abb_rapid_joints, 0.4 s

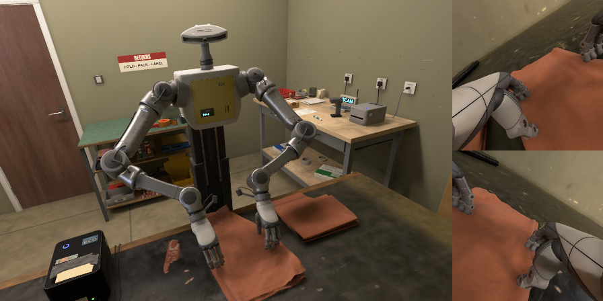R joints 36 49 -70 100 15 -51 82, 630 -209 36, 1 12 -99, 100 0 1, 63, tips 12 12 134, 25 90 135, 7 91 135, -11 91 131. L joints 51 26 -86 90 15 -64 99, 629 -11 34, 0 -12 -99, -100 0 0, 62, tips 12 -12 134, 25 -90 135, 7 -90 135, -11 -91 131. Torso joints 894. Base. Camera 1292 -359 768, -86 29 -42, 35 93 -8
T_ROB_R: MoveAbsJ [35.8,48.9,-70.1,99.9,14.6,-50.9,82.0], vmax, fine, tool0;
T_ROB_R: g_MoveTo 62.6;
T_ROB_R: Set_thumb [12.2,11.6,134.0];
T_ROB_R: Set_index [25.0,90.2,135.3];
T_ROB_R: Set_middle [6.7,90.6,135.1];
T_ROB_R: Set_ring [-11.2,91.0,131.1];
T_ROB_L: MoveAbsJ [51.3,25.9,-85.6,90.3,14.6,-63.7,98.5], vmax, fine, tool0;
T_ROB_L: g_MoveTo 62.4;
T_ROB_L: Set_thumb [12.2,-11.6,134.0];
T_ROB_L: Set_index [24.9,-90.3,135.4];
T_ROB_L: Set_middle [6.7,-90.2,135.1];
T_ROB_L: Set_ring [-11.4,-90.9,131.3];
Set_torso [893.7];
Set_base [0.0,0.0,0.0];

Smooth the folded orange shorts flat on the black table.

T_ROB_R: MoveAbsJ [35.6,48.1,-71.2,97.7,13.3,-49.2,83.1], vmax, fine, tool0;
T_ROB_R: g_MoveTo 62.8;
T_ROB_R: Set_thumb [12.4,11.6,134.0];
T_ROB_R: Set_index [24.9,90.4,135.3];
T_ROB_R: Set_middle [6.7,90.8,135.2];
T_ROB_R: Set_ring [-11.1,90.6,131.1];
T_ROB_L: MoveAbsJ [50.4,25.2,-85.8,88.4,13.5,-62.5,98.7], vmax, fine, tool0;
T_ROB_L: g_MoveTo 62.8;
T_ROB_L: Set_thumb [12.4,-11.8,134.0];
T_ROB_L: Set_index [24.8,-90.0,135.4];
T_ROB_L: Set_middle [6.7,-89.6,135.2];
T_ROB_L: Set_ring [-11.3,-90.7,131.4];
Set_torso [892.3];
Set_base [0.0,0.1,0.0];
